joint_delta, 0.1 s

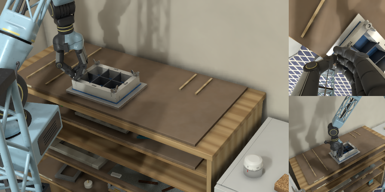R joints 24 41 37 117 -45 37 118, 634 42 92, 0 -4 -100, 28 -96 4, 0, tips 0 -10 175, 30 -2 172, 0 11 178, -30 8 177. Torso joints 631. Camera -851 -687 1010, 80 25 -54, 25 -97 -6

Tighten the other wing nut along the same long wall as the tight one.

R468484449494557486678500t500520489i500500500m500484493r500491496
